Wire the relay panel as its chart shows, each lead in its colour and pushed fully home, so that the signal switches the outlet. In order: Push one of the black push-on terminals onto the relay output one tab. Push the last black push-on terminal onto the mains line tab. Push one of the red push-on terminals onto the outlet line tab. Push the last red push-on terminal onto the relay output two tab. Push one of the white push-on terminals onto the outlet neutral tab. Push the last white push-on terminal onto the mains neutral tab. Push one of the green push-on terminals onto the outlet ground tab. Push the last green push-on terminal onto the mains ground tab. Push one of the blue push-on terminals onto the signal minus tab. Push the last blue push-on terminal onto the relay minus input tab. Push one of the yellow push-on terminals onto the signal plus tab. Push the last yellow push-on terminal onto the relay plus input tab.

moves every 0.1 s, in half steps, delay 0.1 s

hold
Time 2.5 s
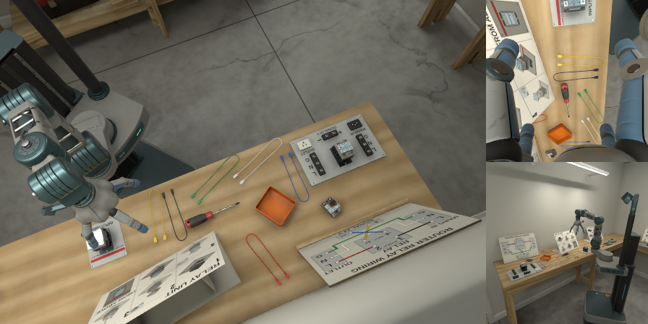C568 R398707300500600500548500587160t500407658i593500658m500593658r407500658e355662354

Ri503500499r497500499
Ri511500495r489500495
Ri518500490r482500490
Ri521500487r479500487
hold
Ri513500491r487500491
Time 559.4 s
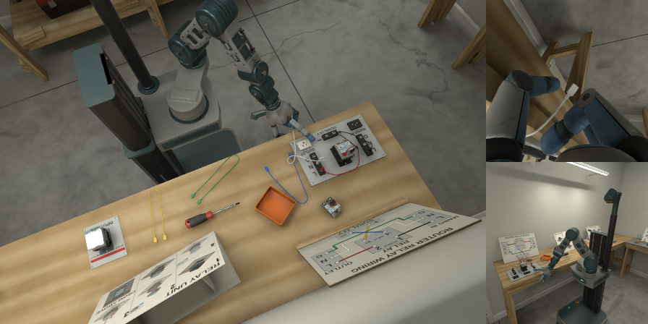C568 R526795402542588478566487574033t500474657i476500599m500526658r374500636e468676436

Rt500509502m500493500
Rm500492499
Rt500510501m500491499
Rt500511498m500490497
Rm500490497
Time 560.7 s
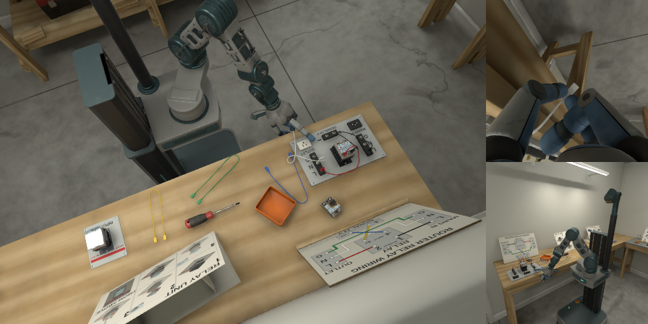C568 R526795402542588478566487574001t500489659i476500599m500509655r374500636e468676436

R500496503
R498490504
R498476507498498501500t500500499
R496462508497496502500
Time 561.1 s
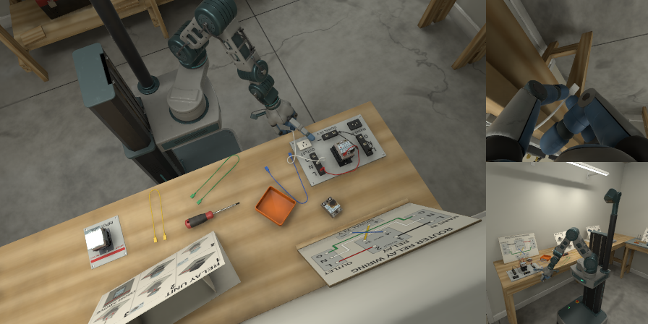C568 R526794403542588478566487574001t500491658i476500599m500510656r374500636e467675437

R495444507495492504500
R494428502491486505500t500504498
R492418493489482506500t500508497
R494412487489482509500t500511495
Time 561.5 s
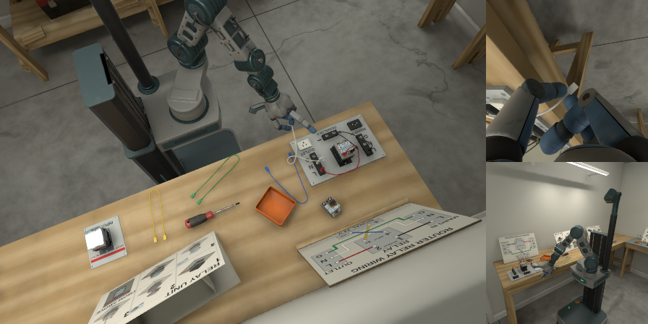C568 R525783404542588477561492579002t500487659i476500599m500507654r374500636e460669443

R496408475492488509500
R497406464
R495406453498504504500t500503499
R496404444501508504500t500504498
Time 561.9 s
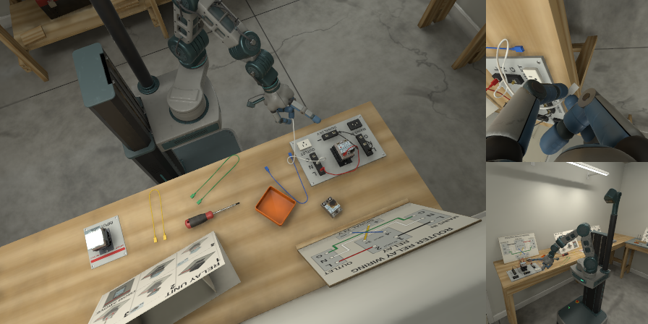C568 R523764399540588475554499584001t500489658i476500599m500508655r374500636e450664449

R498404443502512503500t500506497
R498408446502512503500t500509495
R497422454501510502500t500511494
R499446467501506502500t500512493
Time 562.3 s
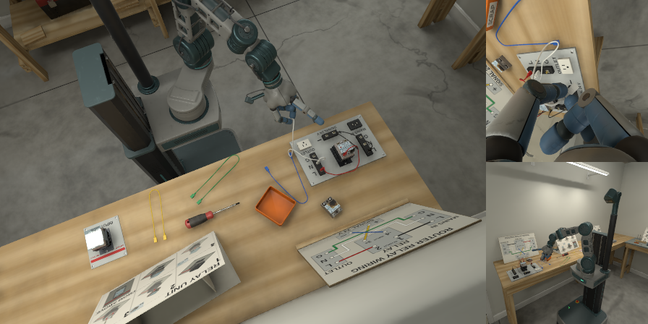C568 R522744388536589473560500580001t500488658i476500599m500508655r374500636e448662451

R499468480
R500488490500502500500
R500496497
hold
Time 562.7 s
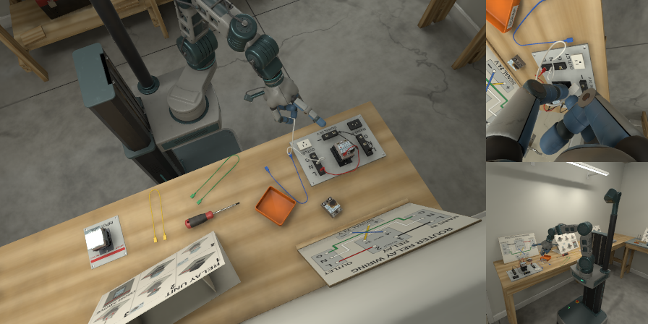C568 R522736383534590473562500578001t500490657i476500599m500509655r374500636e449662451

hold
hold
hold
B503500500
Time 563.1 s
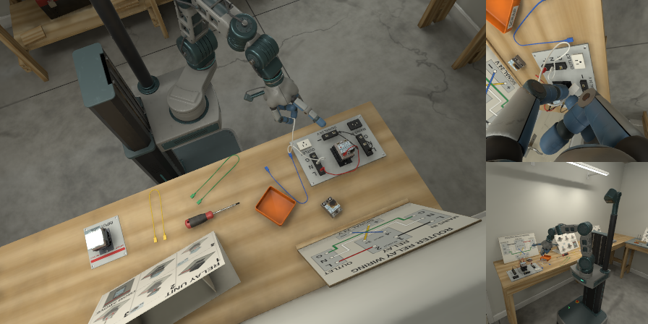C568 R522736383535590472563500578001t500490657i476500599m500510655r374500636e449662451

B515500500
B531500501
B543500502
B548500502
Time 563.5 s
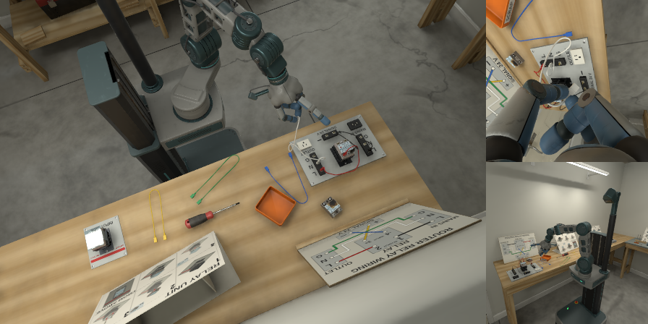C568 R528736385535590472563500578001t500490657i476500599m500510655r374500636e455662453

B546500501
B537500501
B523500501
R496498498500500500500
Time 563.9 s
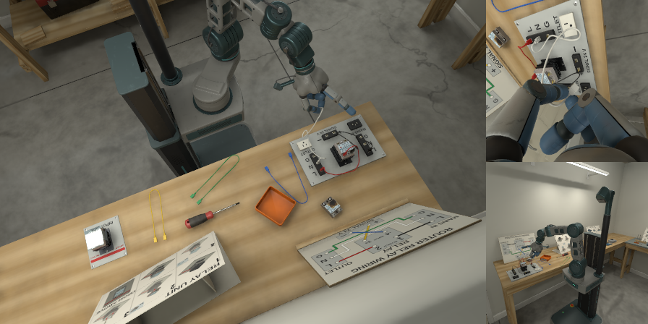C568 R547736393534590472563500578001t500490657i476500599m500510655r374500636e473662460

hold
hold
hold
B500500500
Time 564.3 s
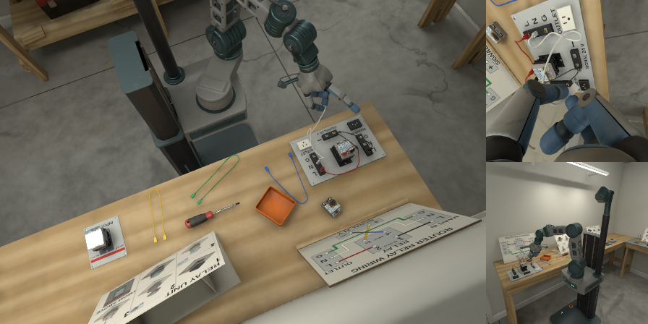C568 R548736394534590472562500578001t500490657i476500599m500510655r374500636e475662461

hold
hold
hold
hold
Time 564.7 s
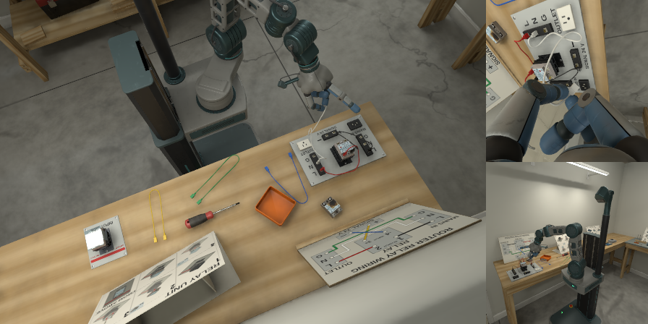C568 R549736394534590472562500578001t500490657i476500599m500510655r374500636e475662461

hold
R505488493498500497500
R513474484494502492500
R522452470489504486500
R530436461482504481500
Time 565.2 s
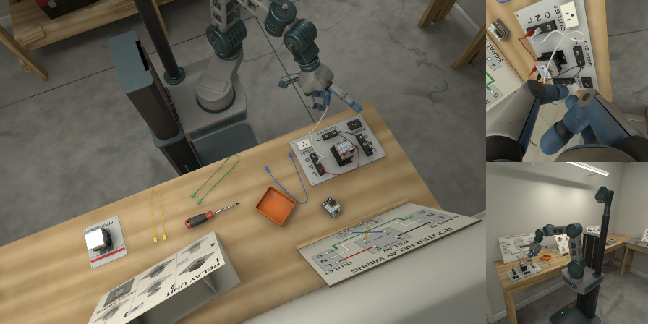C568 R550734393536588470563500578001t500490657i476500599m500510655r374500636e475662461

R537428453480504478500
R543430445481504477500
R549444433484504480500
R554462426486506483500
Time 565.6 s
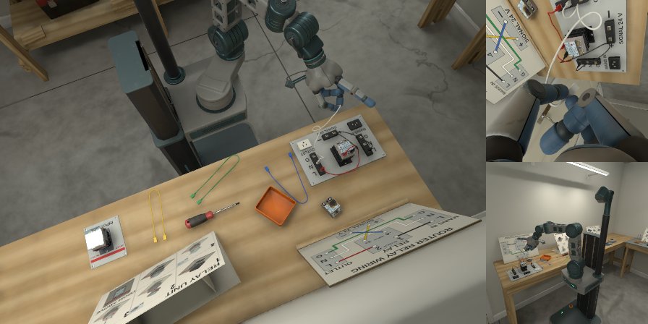C568 R557719383548578459565500576001t500490657i476500599m500510655r374500636e476662461

R559478423488506489500
R562490420490506490500
R564508423494506492500
R563526432495506494500
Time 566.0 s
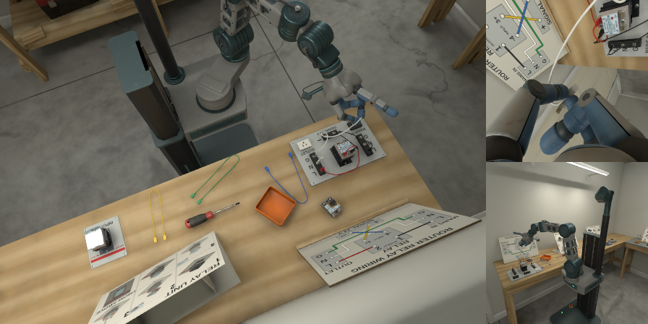C568 R570713366552569450568501573001t500490657i476500599m500510656r374500636e487664452

R562542443498506497500
R561554451499508498500
R559562466499512498500
R556568484496516498500
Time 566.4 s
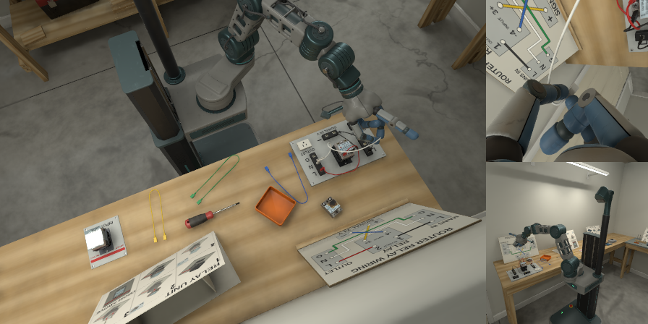C568 R583721353551568447572500570001t500490657i476500599m500510656r374500636e500668440

R552570507496520498500e554538498
R547574527496526498500e554540513
R538572539495530497500e554540523
R527568547492534496500e555540533
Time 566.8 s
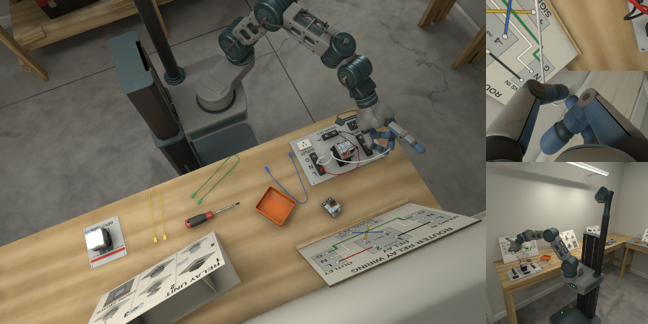C568 R594735353544566439581500558001t500490657i476500599m500510656r374500636e512676438

R514564556490538497500e556544542
R504560563490538497500e557550546
R494556563488536497500
R489554560484530500500
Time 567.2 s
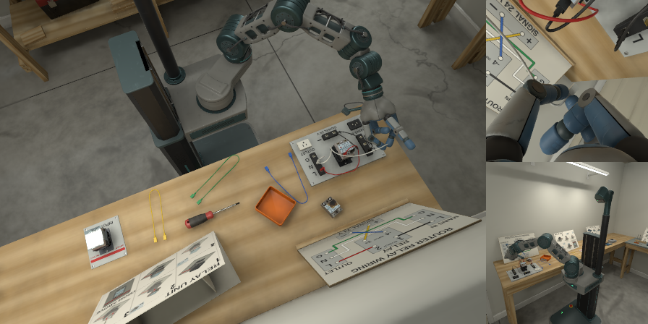C568 R597748363528562426593500536001t500490657i476500599m500510656r374500636e523684445

R485548552483522501500
R482546545484514502500
R482542535487508503500
R486540527490506503500
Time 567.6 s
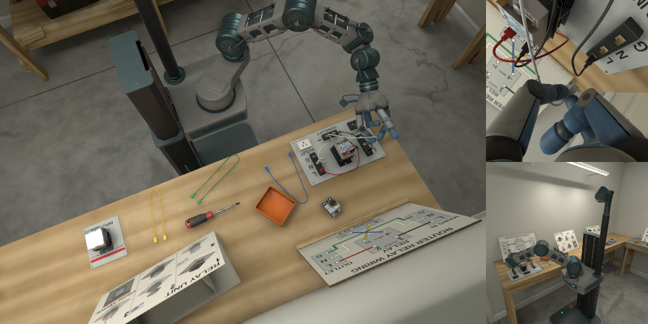C568 R594758373516553417598503520001t500490657i476500599m500510656r374500636e530694454

R492536516
R497532510497502502500
R498524504
R498516501
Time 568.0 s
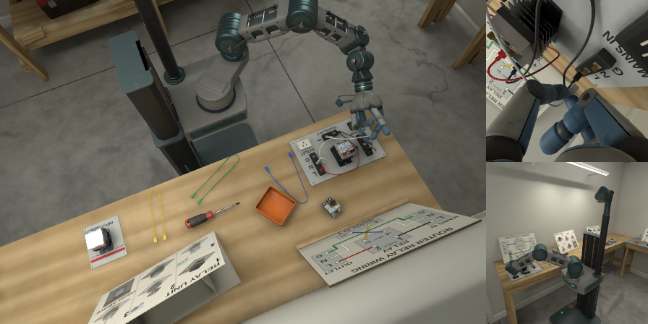C568 R592766377513549414598505517001t500490657i476500599m500510656r374500636e533700457

hold
hold
hold
hold
R498504497502494499500
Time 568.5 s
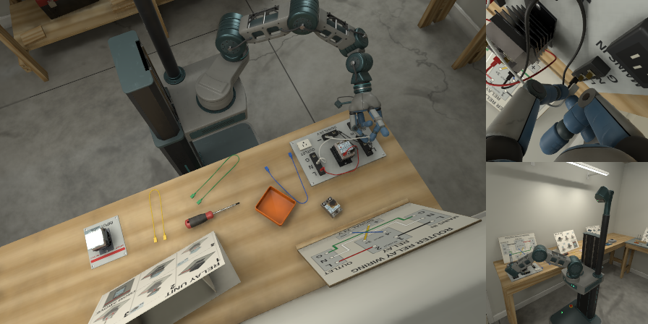C568 R592768378512549413598506517001t500490657i476500599m500510656r374500636e534701457

R495506497503490498500
R495506497503492498500
R499504498
hold
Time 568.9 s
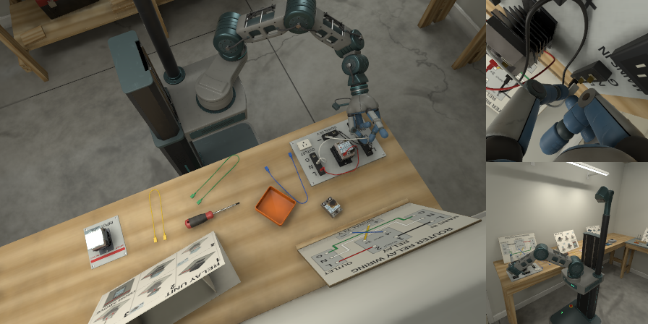C568 R591769377517550415597504522001t500490657i476500599m500510656r374500636e531699456

R500502500
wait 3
R498502501
hold
R498504501
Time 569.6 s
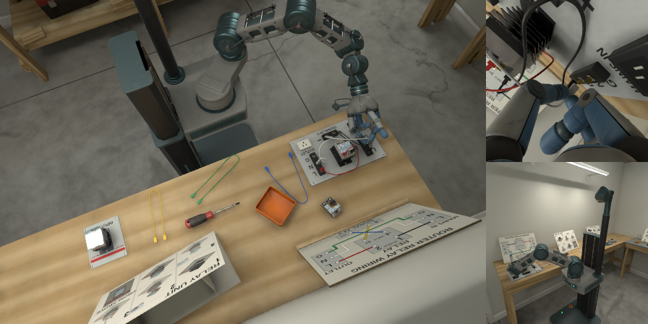C568 R591769377517550415597504522001t500490657i476500599m500510656r374500636e531699456

R500506500
R500506500
R500506500
R500508500503500500500
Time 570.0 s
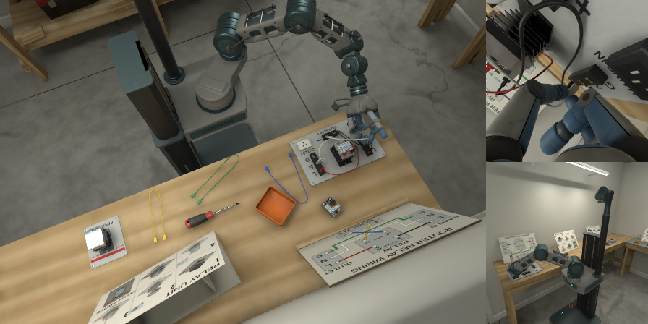C568 R591770377517550415597504522001t500490657i476500599m500510656r374500636e531699456

R500508500
R500508500
hold
hold
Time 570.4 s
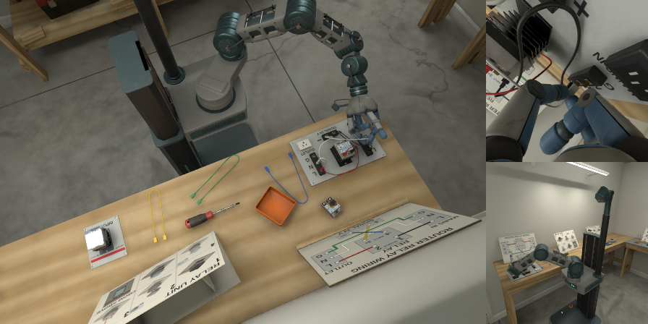C568 R591770377517550415597503522001t500490657i476500599m500510656r374500636e531699456

R501508502496500501500
R501510502491500502500
R501514502492500503500
R501516502t500500501
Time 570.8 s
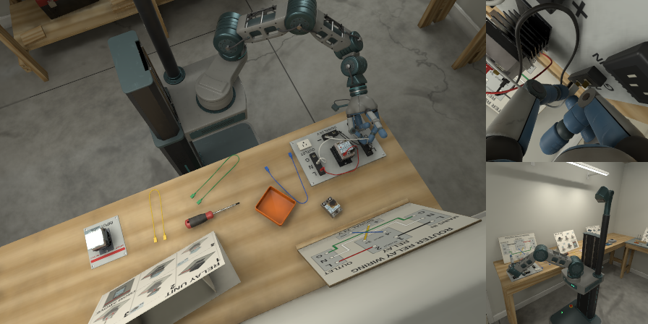C568 R591770377517547414597504522001t500490657i476500599m500510656r374500636e532701457

R500518500
R500520500t500501502
Rt500504500
Rt500508497
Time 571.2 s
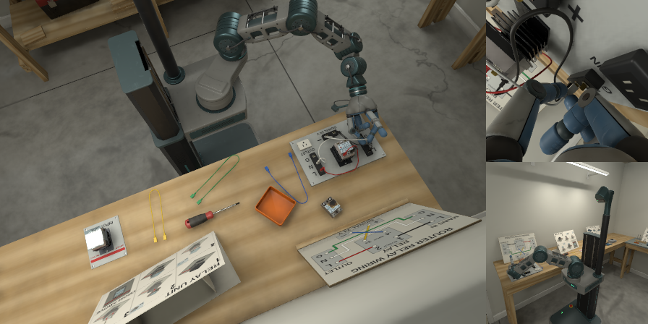C568 R591771378517545413597505522002t500487659i476500599m500507654r374500636e533702457

Rt500512493
hold
hold
hold
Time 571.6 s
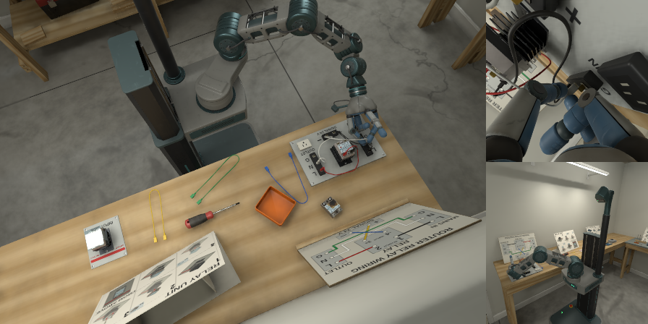C568 R591772378517546413597505522001t500488659i476500599m500508654r374500636e533703457

R500514500
R500516500
hold
hold
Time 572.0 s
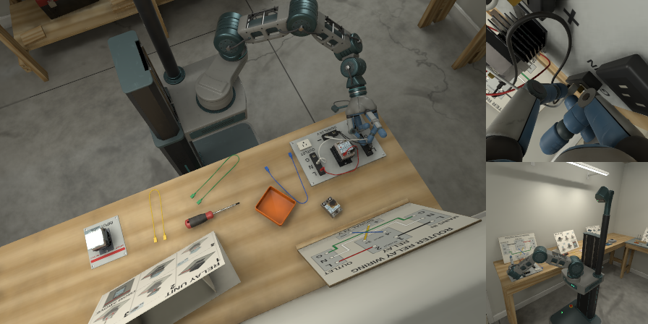C568 R591772378517545413597505522001t500488659i476500599m500508655r374500636e534703457

R499508498
R499502498
R500498500
R500494500
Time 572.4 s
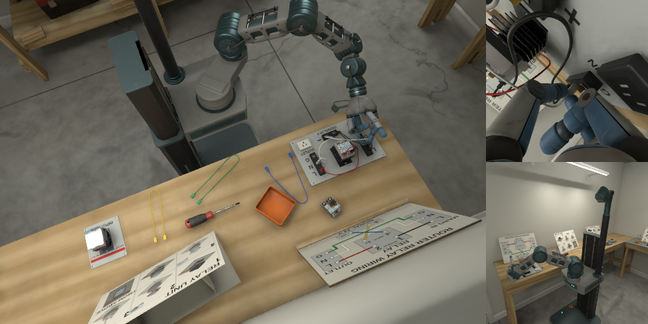C568 R591772378517546413597506522001t500489659i476500599m500509655r374500636e533702457

hold
hold
hold
R500498500
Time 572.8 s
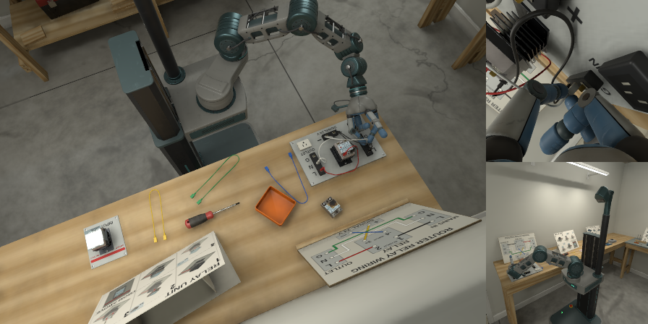C568 R591772378517547413597506522001t500489658i476500599m500509655r374500636e533702457

R500500500
hold
hold
Rt500491499m500506500
hold
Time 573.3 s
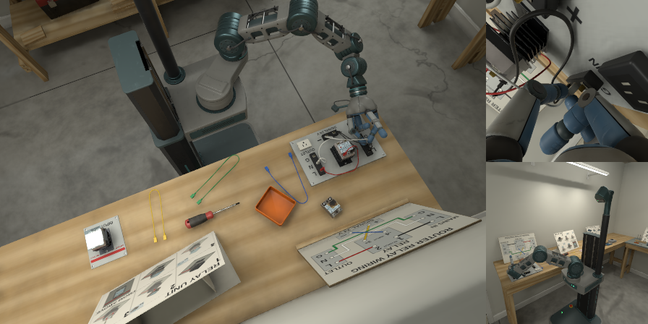C568 R591772378517547413597506522001t500489658i476500599m500509655r374500636e533702457

Rt500491499m500506500
Rt500491500m500507500
Rt500497500m500505501
Rt500500501m500503502
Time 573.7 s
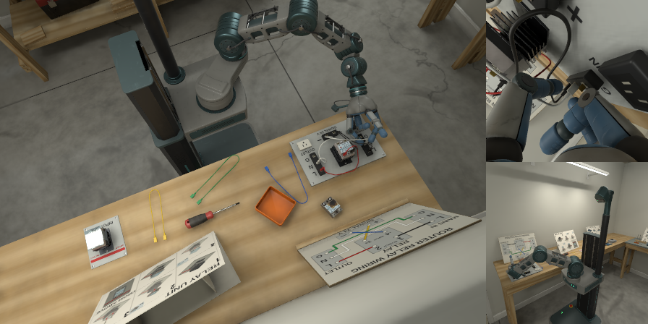C568 R591772378517546413597506522020t500478657i476500599m500516655r374500636e533702457

Rt500503500
hold
hold
R498500501
R498496504e491500505
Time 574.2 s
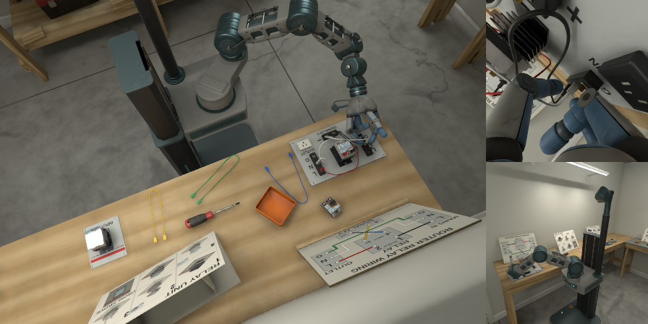C568 R591772378517546413597506522020t500480657i476500599m500518657r374500636e533702457

R497490510e489500509
R497484515
R496478524
R494470528
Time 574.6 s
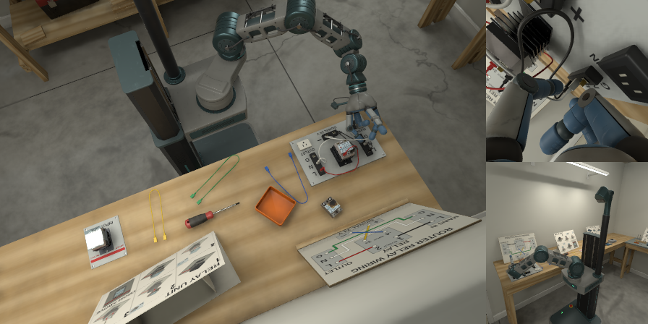C568 R590769381517546413597506522020t500480657i476500599m500518657r374500636e531701459

R495458532
R495446532
R495436532
R494426531
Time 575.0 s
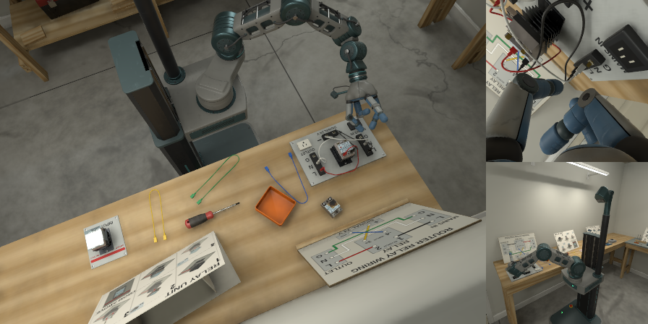C568 R589760387517546413597506522020t500480657i476500599m500518657r374500636e528696463

R494418528
R494414525
R496414521
R497418515
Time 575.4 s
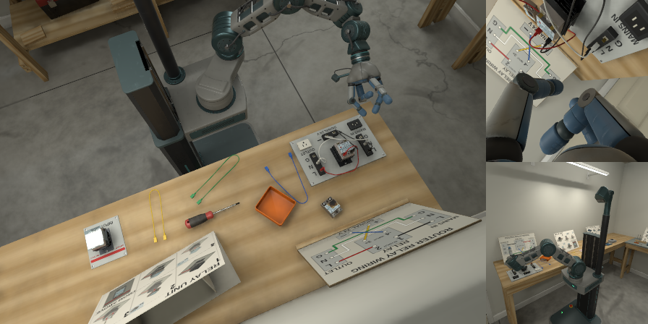C568 R588742393517547413597506522020t500480657i476500599m500518657r374500636e522688467

R499436511
R498456507e491492505
R499480506500500500500
hold
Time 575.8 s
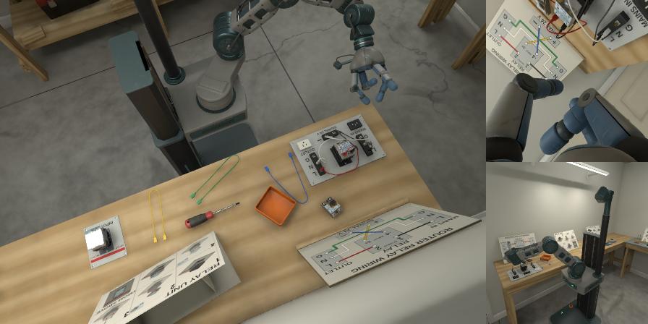C568 R588730395517547413597506522020t500480657i476500599m500518657r374500636e519683468

hold
R502500499
hold
R493500495504502499500t500489492i543500555m500514489r502500502
R480502491510504497500t500488477i622500556m500515471
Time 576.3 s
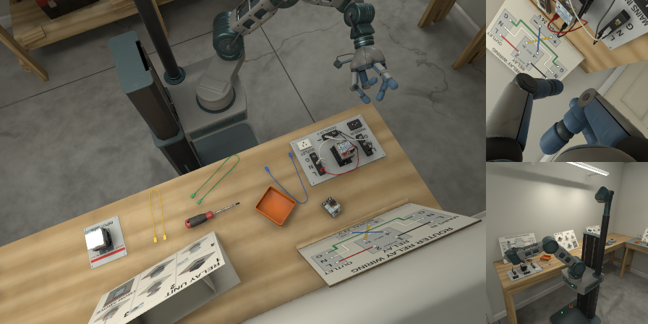C568 R588730395517547413597506522020t500480657i476500600m500518657r374500636e519683468

R464502483518506493500t500489473i646500529
R449504477524510491500t500496479m500505480
R436504471531514488500t500504490m500496492
R425504467537518489500t500508496m500491497
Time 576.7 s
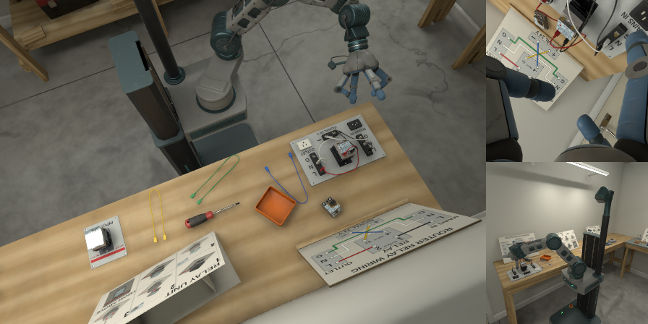C568 R579731391515558420599498516044t500469629i614500647m500532629r376500638e512678465

R417502464540522489500t500512499m500487499
R415502460543524489500t500502499i501500499m500497498r501500501
R414502459543524489500t500505496i496500503m500492494r505500504
R412502457542526492500t500501499i501500500m500498498r500500501
